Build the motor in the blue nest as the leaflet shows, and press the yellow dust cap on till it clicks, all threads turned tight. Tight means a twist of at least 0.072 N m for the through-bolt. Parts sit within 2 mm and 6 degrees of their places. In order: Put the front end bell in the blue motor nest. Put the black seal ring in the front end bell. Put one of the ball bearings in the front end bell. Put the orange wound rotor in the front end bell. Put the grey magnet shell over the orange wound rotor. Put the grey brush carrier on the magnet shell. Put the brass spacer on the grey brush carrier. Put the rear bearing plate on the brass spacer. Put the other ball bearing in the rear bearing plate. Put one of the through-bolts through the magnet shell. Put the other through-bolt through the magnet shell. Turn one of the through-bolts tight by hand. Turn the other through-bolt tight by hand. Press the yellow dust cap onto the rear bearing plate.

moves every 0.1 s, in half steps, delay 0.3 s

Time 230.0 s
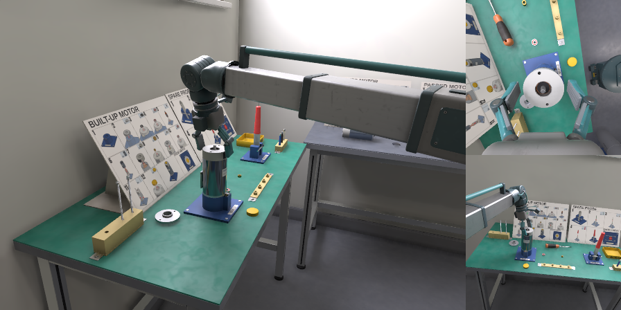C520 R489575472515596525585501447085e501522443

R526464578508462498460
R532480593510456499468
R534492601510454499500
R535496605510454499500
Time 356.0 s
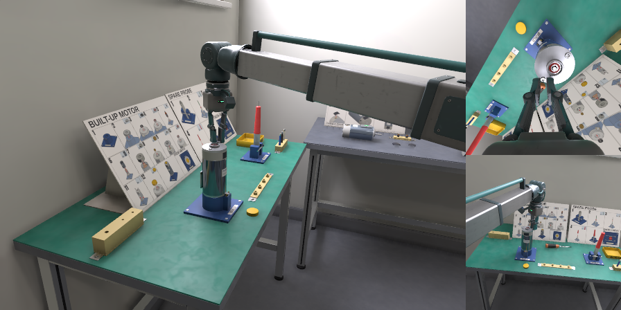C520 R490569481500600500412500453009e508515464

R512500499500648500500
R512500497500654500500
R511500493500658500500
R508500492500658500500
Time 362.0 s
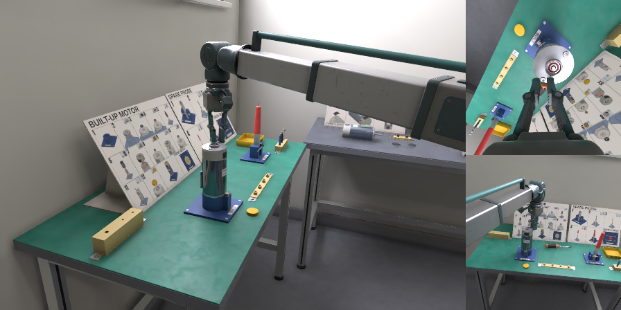C520 R491569481500600500409500459011e508515464

R511500501500642500500
R512500499500652500500
R511500495500656500500
R509500494500656500500
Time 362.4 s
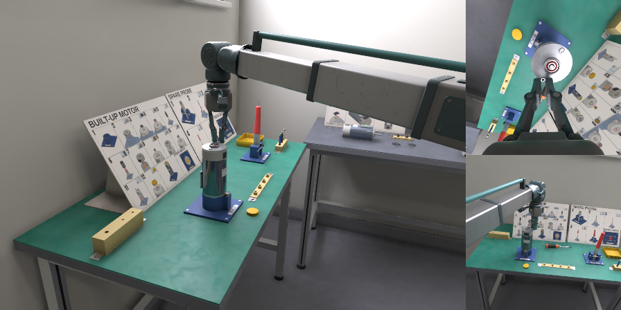C520 R491569481500600500401500489008e509515464

R508500492500656500500
R504500493500604500504
R500500500500510500500
R495500505500422500500
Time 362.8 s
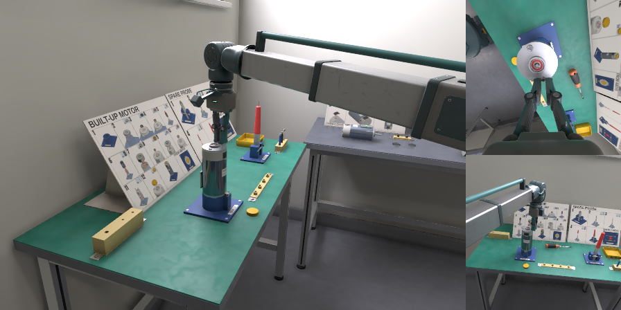C520 R493569481500600500428500570008e511515463

R492500508500370500500
R489500507500350500500
R489500505500346500500
R488500501500344500500
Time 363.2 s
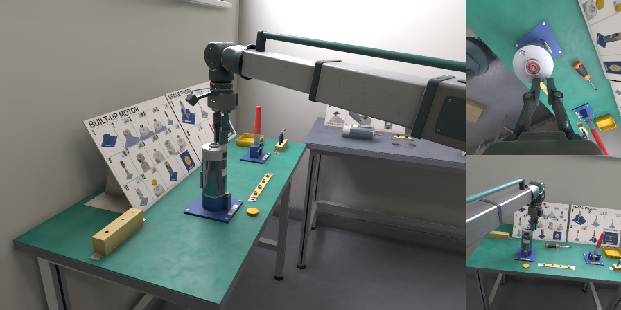C520 R493569481500600500432500573013e511515463

R487500499500344500500
R489500499500370500495
R494500500500418500500
R500500500500488500500
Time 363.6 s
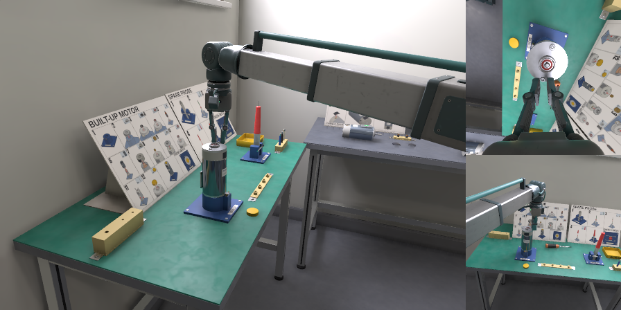C520 R491569481500600500401500484013e509515464

R504500501500560500500
R509500502500614500500
R512500499500642500500
R512500497500652500500
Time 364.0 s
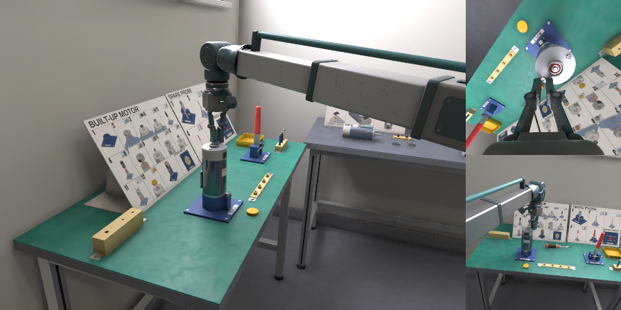C520 R491569481500600500407500462008e508515464

R511500495500654500500
R511500493500656500500
R508500490500656500500
R504500493500604500504
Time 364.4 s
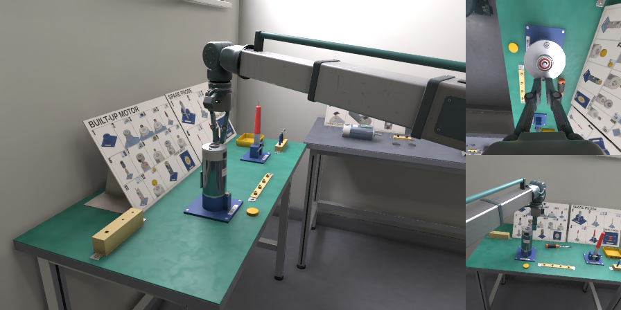C520 R492569481500600500405500532008e510515464

R498500499500510500500
R493500504498422501500
R489500507498370501500
R490500509500350500500
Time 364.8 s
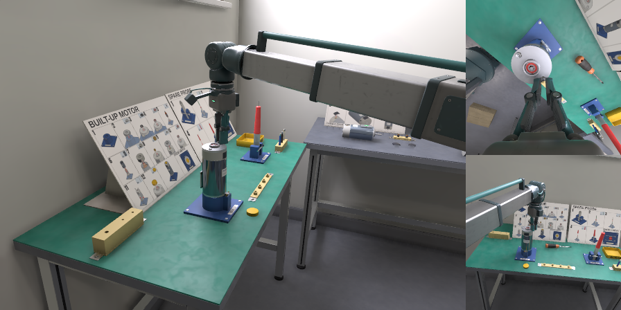C520 R494569480500600500452500588008e511515462

R489500507500346500500
R488500503500344500500
R487500499500344500500
R491500498500370500496
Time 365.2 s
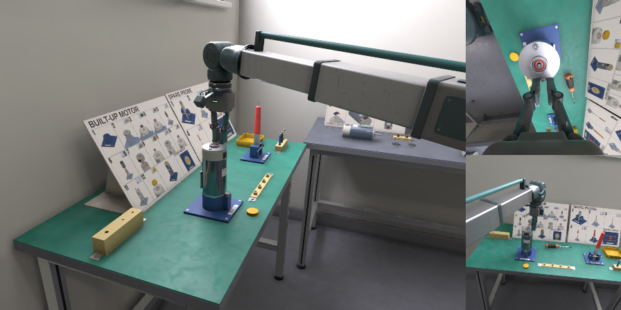C520 R492569481500600500407500538012e510515463

R493500498500418500500
R500500500500488500500
R504500501500560500500
R509500502500614500500
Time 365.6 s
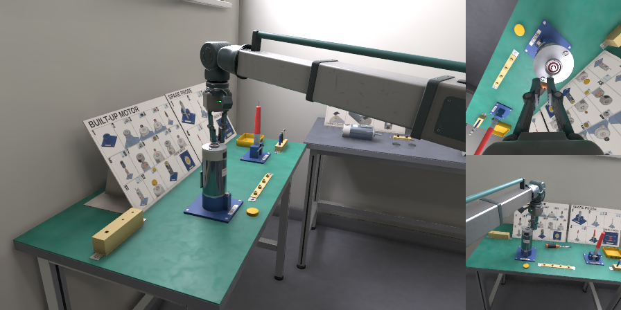C520 R490569481500600500409500459012e508515464

R510500499500642500500
R512500497500652500497
R511500495500656500507
R511500493500656500500
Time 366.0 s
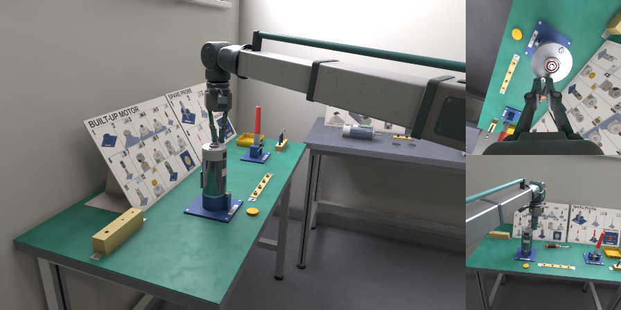C520 R491569481500600500401500490009e509515464

R508500490500656500500
R504500491500630500500
R500500494500584500500
hold
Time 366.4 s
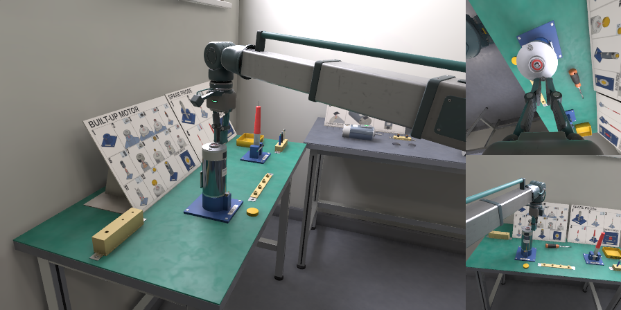C520 R493569481500600500428500570009e511515463

hold
R498500501
hold
hold
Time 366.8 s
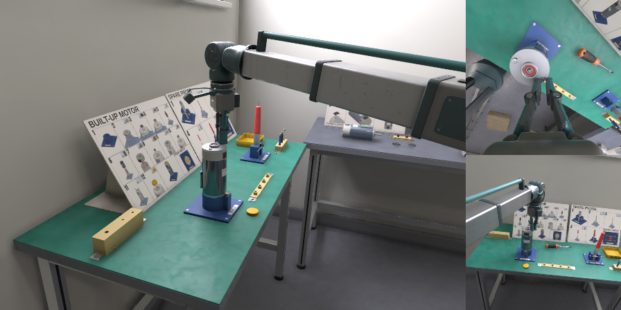C520 R494569480500600500468500595009e511515462

hold
R497500505501450502510
R494500508501400502504
R492500508500362500500
R490502509500348500500
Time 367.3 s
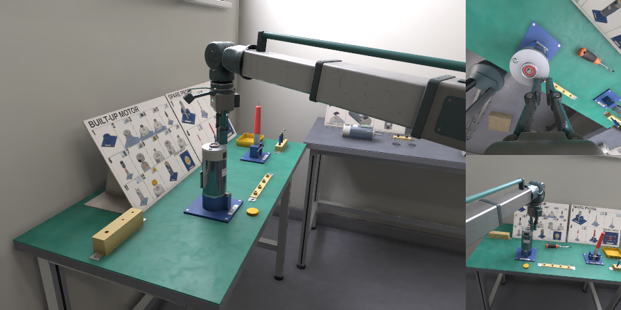C520 R494569480500600500464500593009e511515462

R489500507500344500500
R488500503500344500500
R488500501500344500500
R489500499500352500495
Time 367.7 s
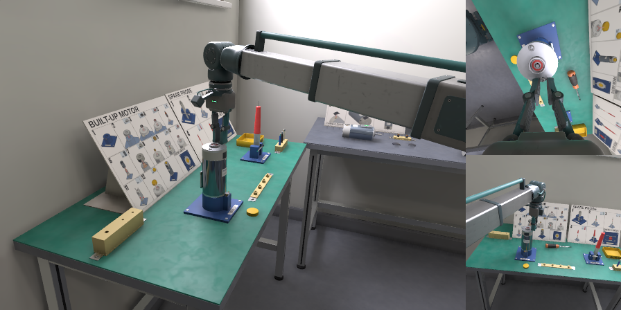C520 R492569481500600500407500538013e510515464

R491500498500392500500
R496500499500448500500
R502500501500526500500
R507500502500590500500
